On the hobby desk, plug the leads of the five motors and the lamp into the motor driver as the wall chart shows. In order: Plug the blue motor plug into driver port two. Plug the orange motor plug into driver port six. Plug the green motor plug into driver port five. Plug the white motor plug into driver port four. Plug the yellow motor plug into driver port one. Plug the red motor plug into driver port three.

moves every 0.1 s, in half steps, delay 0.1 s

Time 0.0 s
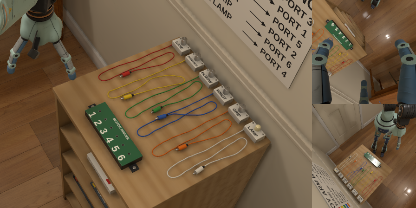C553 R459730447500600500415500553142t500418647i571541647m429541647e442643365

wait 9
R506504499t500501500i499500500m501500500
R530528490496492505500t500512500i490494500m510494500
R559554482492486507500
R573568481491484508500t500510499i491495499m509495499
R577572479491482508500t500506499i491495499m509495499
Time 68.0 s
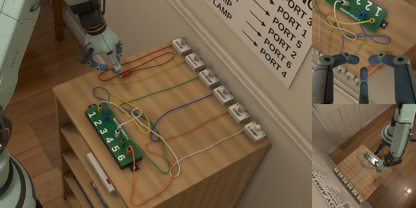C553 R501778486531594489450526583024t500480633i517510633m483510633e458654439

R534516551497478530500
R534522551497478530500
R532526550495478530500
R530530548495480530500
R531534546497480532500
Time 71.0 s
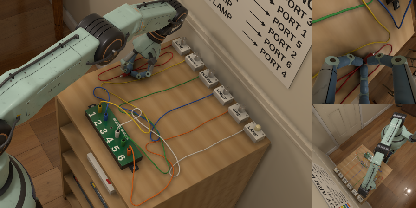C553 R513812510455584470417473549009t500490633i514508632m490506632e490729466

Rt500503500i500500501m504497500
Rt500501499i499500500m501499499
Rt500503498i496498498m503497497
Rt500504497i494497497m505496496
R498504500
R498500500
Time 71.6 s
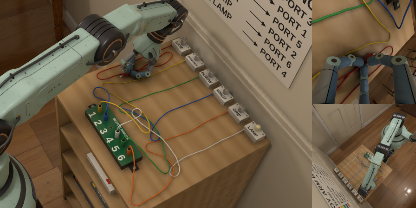C553 R513812510455584470417473549007t500491633i513507631m492506632e490729466

R498496500
R498488500
R497480497t500504497
R497474497
R498472500t500504497i499499500m505496496
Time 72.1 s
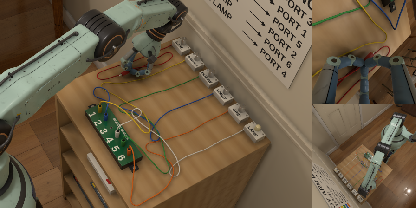C553 R512808509455584469417473549003t500491633i509505629m492506633e490724466

R498476500
hold
hold
R500500500
hold
R500490500501502496500
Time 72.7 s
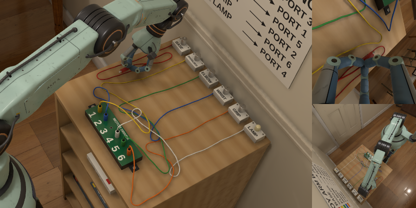C553 R512805509455584469417473549002t500491632i508505629m492506633e490721466

R498470498503506488500
R498452491505510479500
R496442481504512472500t500505497i499500500m506495496
R492438472505514468500i499499499m506495495
R490442463505514466500t500506496i498499499m507494494
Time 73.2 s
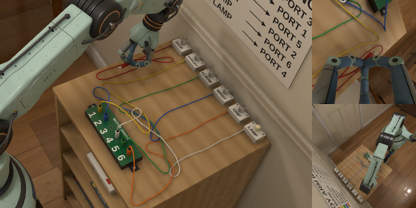C553 R512796507465590475417483554002t500492632i508505629m493506633e486700462

R489446457505514466500
R488456452507514469500
R487462448507516469500
R486466444505516468500
R487472440503514468500
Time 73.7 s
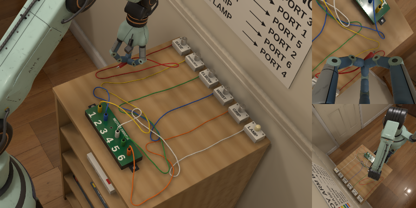C553 R510782494495599485425506566001t500492632i507504629m493506633e472665445

R487478440505514468500
R486482442505516468500
R484488441503516468500
R486492442503514468500
R488496444505514468500
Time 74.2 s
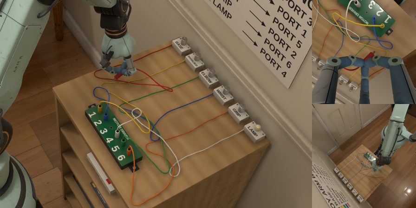C553 R507777479521597488438522576001t500492632i507504629m493506633e463653435

R487502446505516468500
R487506450505516468500
R487510456505516468500
R489512459505516466500
R492516461505516466500
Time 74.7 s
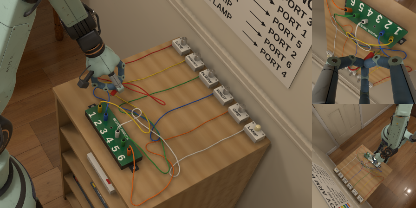C553 R504778463550586488460534585001t500492632i507504629m493506633e457649431

R491520465507516467500t500504498i500500501m505495496
R492522472507516467500
R493524476505516466500t500505497
R494528480505516468500
R494534482506514473500
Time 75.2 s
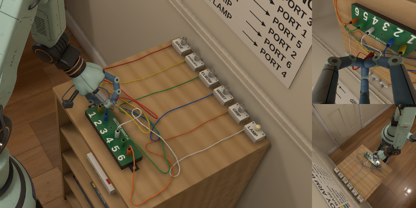C553 R503783455572568484484538591001t500492633i507505629m493507633e457658446

R495540485504508480500
R499546487502504492500
R499542494
R498532498500500500500
R498520498
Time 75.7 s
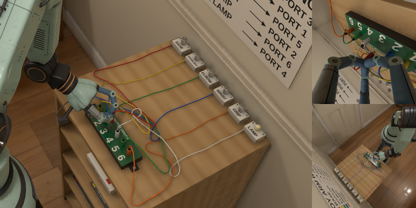C553 R502793452578560482494537593001t500492633i507505630m493507633e459669458

hold
hold
hold
R502502500500500498500
R502504500498500498500
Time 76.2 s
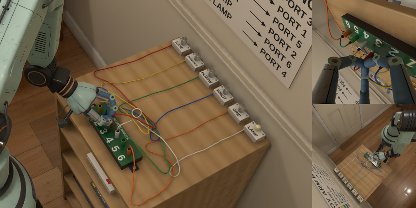C553 R502795452578559482494537593001t500492633i507505630m493507633e460672460

R500504500498500498500
R498506500
R500508500
R500508500
R500510500
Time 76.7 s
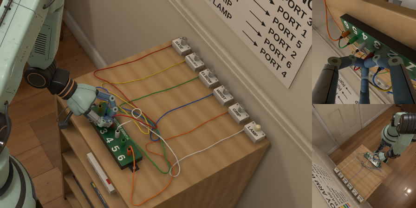C553 R502797452579558481494537593001t500492633i507505630m493507633e460674462

R500512500
R500514500
R500516500t500506497i499499500m507494495
R502516502t500506496i498499499m508494494
R502516502t500507496
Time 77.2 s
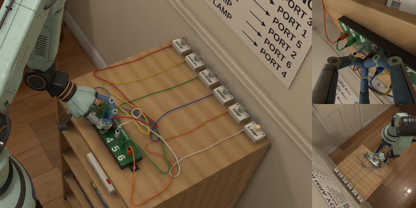C553 R502800452579558481495537593002t500492633i507504629m492506633e461677465

R502512500
R502510500i498499499
R502502500
R502496500
R502494500
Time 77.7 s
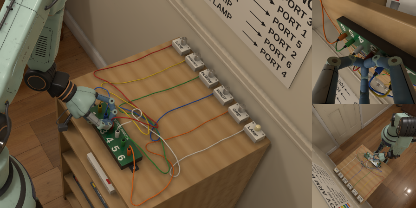C553 R502800452579558481494537593001t500492633i507504629m493506633e461677464

Ri499499499
Ri498498499m507493494
Rt500506496i497498498
hold
Rt500502497i500500499m503495495
R500498500t500493500i506503502m495500498
R498494500t500488501i509505503m490503499
R496488499t500488501i509505503m489504501
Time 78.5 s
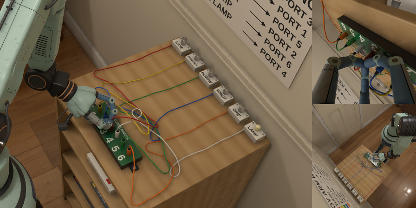C553 R502799452579558481494537593006t500489632i510506630m492506631e460676464

R494472501t500493500
R494458501502500502500m497501501
R498458500505502513500
R500464498511504525500
R503466497512506529500
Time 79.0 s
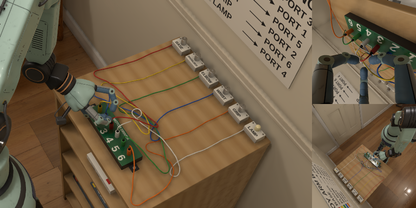C553 R501791452577562482493535593024t500480633i517510633m483510633e458666456

R503468497514506530500
R501470494514506530500
R500470492513506532500
R500472492513504532500
R500472492514504530500
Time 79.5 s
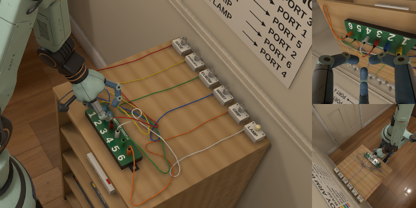C553 R501783450555583488490521597024t500480633i518510633m483510633e457649431

R500474490514506530500
R501476488513506532500
R501478486513504532500
R501478486514504530500
R500480484514504530500
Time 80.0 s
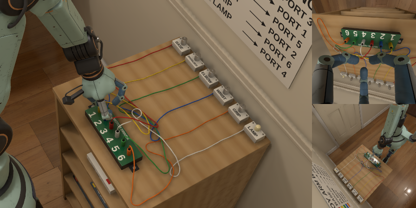C553 R500776447526597499492503600024t500480633i518510633m483510633e453642412

R497484485512504529500
R497490493508502518500
R498496500
hold
hold
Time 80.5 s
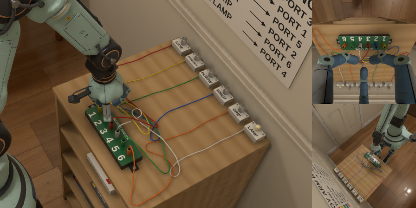C553 R499773445510599506494494600024t500480633i518510633m483510633e452641409

hold
hold
hold
hold
hold
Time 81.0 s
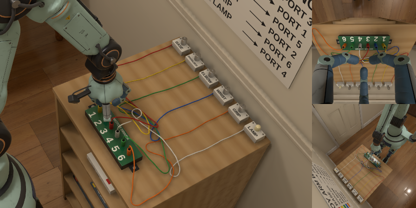C553 R499773445510599506494494600024t500480633i518510633m483510633e452641409

hold
hold
hold
hold
hold
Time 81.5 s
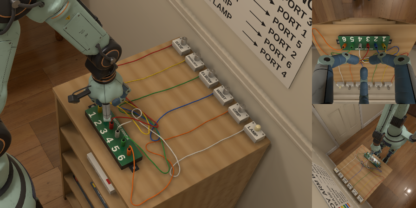C553 R499773445510599506494494600024t500480633i518510633m483510633e452641409

done
